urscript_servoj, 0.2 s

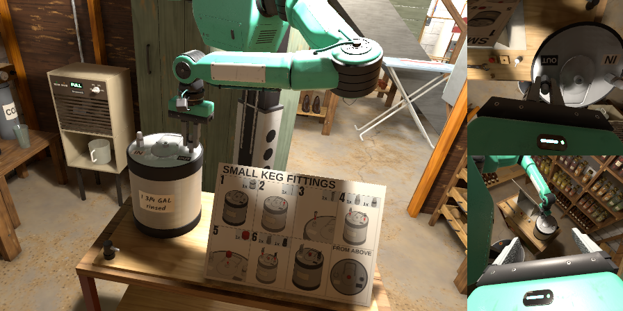R joints 85 38 -27 141 -72 89 7, 319 -80 749, 24 71 -66, 93 3 37, 110. L joints 59 59 -81 123 -112 83 94, 443 264 289, -1 -1 -100, 52 -86 0, 18. Torso joints 862. Base. Camera 882 891 687, -61 -62 -49, -75 66 8
servoj([1.4870, 0.6551, -0.4735, 2.4551, -1.2641, 1.5566, 0.1218]) # right
rq_move(0) # right
servoj([1.0273, 1.0371, -1.4182, 2.1386, -1.9627, 1.4489, 1.6456]) # left
rq_move(213) # left
set_torso([0.862])
set_base([0.000, 0.000, 0.0000])

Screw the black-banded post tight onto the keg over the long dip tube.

servoj([1.4863, 0.6555, -0.4732, 2.4549, -1.2641, 1.5565, 0.1210]) # right
servoj([1.0197, 1.0336, -1.4217, 2.1317, -1.9724, 1.4409, 1.6441]) # left
rq_move(254) # left
set_base([0.000, 0.000, -0.0001])
